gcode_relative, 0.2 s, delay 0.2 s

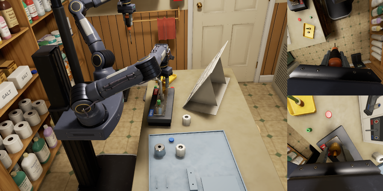R 415 148 108, 0 -1 -100, 83 -56 0, 46. L 189 491 381, 0 -1 -100, -94 34 -1, 29. Base. Camera 489 -1052 867, -14 81 -57, 99 10 -10

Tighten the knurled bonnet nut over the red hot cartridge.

T1 G91 G1 X-0.1 Y0.9 Z-0.7 A0.1 B-0.1 C0.1 S8.1
T2 G91 G1 X0.0 Y0.0 Z0.0 A0.0 B0.0 C0.0 S0.1
